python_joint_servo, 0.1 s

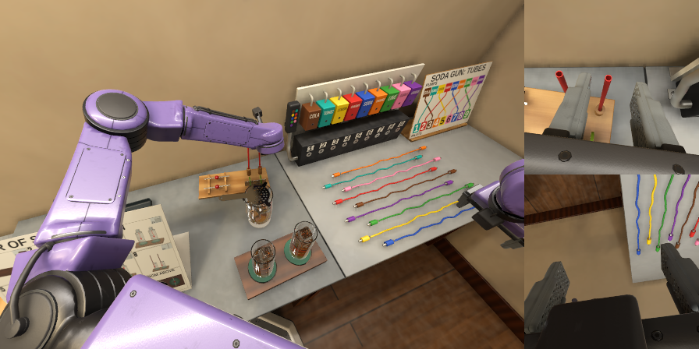R joints 148 67 36 122 -72 -101 -51, 488 -377 1115, 33 -38 -86, 76 65 0, 94. L joints 109 31 53 92 34 78 82, 660 226 1020, 62 35 -71, 49 -87 0, 40. Torso joints 826. Base. Head 20 51. Camera 122 26 1537, 59 21 -78, 34 -94 0
right.servo_j([2.583, 1.162, 0.620, 2.126, -1.251, -1.757, -0.896])
right.gripper.move(0.094)
left.servo_j([1.895, 0.546, 0.932, 1.611, 0.600, 1.357, 1.423])
left.gripper.move(0.040)
torso.move(0.826)
base.move(0.000, 0.000, 0.000)
head.move(0.348, 0.889)

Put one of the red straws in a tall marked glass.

right.servo_j([2.585, 1.163, 0.619, 2.128, -1.251, -1.759, -0.895])
left.servo_j([1.858, 0.538, 0.934, 1.559, 0.596, 1.317, 1.425])
head.move(0.346, 0.889)
